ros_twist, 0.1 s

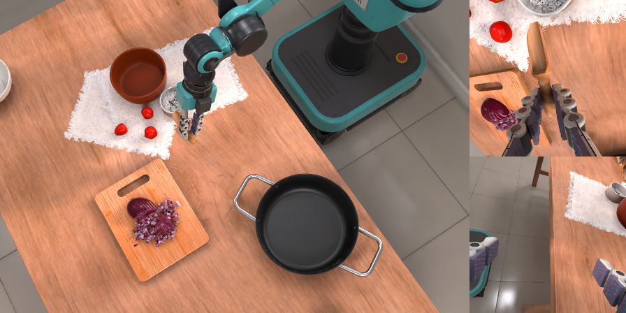R 471 -220 138, 20 73 -65, 98 -15 13, 116. L 804 231 95, 36 16 -92, -93 9 -35, 15. Camera 914 722 1315, -13 -29 -95, -85 53 -4

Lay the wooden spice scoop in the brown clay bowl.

right_twist: {linear: {x: 0.000, y: 0.000, z: 0.000}, angular: {x: 0.00, y: 0.00, z: 0.00}}
right_gripper: {position: 0.116}
left_twist: {linear: {x: 0.010, y: -0.045, z: 0.047}, angular: {x: 0.55, y: -0.17, z: -0.37}}
left_gripper: {position: 0.000}
